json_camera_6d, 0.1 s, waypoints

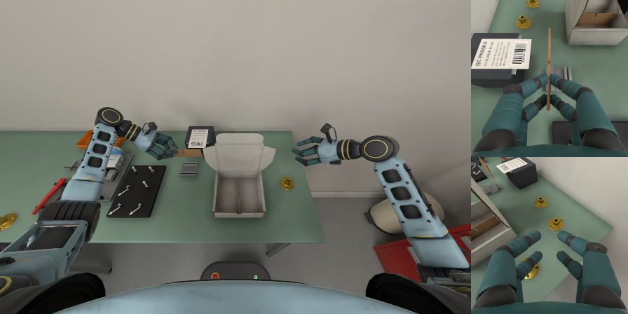R 238 -21 580, -59 0 81, 64 -60 47, 23, tips 19 -20 131, 19 20 131, -19 20 131, -19 -20 131. L -253 -20 632, 70 44 56, -1 79 -61, 0, tips 19 5 130, 19 -7 131, -19 -7 130, -19 6 130. Base. Head 0 52. Camera 1432, 0 -61 -79
{"right": {"position": [0.238, -0.021, 0.580], "rotation": [-0.491, -0.797, -0.352, 0.644, -0.604, 0.470], "gripper": 0.023, "thumb": [0.019, -0.020, 0.131], "index": [0.019, 0.020, 0.131], "middle": [-0.019, 0.020, 0.131], "ring": [-0.019, -0.020, 0.131]}, "left": {"position": [-0.253, -0.020, 0.632], "rotation": [0.710, -0.426, -0.561, -0.007, 0.792, -0.610], "gripper": 0.000, "thumb": [0.019, 0.005, 0.130], "index": [0.019, -0.007, 0.131], "middle": [-0.019, -0.007, 0.130], "ring": [-0.019, 0.006, 0.130]}, "base": [0.000, 0.000, 0.000], "head": [0.001, 0.907]}

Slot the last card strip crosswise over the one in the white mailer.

{"right": {"position": [0.188, -0.025, 0.494], "rotation": [-0.507, -0.830, -0.232, 0.511, -0.506, 0.695], "gripper": 0.023, "thumb": [0.019, -0.019, 0.131], "index": [0.019, 0.020, 0.131], "middle": [-0.019, 0.020, 0.131], "ring": [-0.019, -0.020, 0.131]}, "left": {"position": [-0.253, -0.008, 0.597], "rotation": [0.661, -0.001, -0.751, -0.267, 0.934, -0.236], "gripper": 0.000, "thumb": [0.019, -0.018, 0.116], "index": [0.019, 0.028, 0.105], "middle": [-0.019, 0.026, 0.106], "ring": [-0.019, -0.026, 0.106]}, "base": [0.000, 0.000, 0.000], "head": [-0.001, 0.907]}
